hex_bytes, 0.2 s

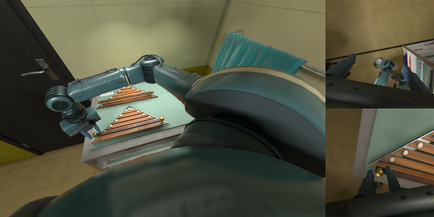R -303 430 237, 0 100 0, 70 0 72, 29. L -486 266 -246, -1 100 0, 13 0 99, 110. Base. Head -51 48. Camera 504, 0 75 67, 100 0 0

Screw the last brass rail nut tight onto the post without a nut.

8008008007FC8022F6BC7800800800800800800000800800800800800
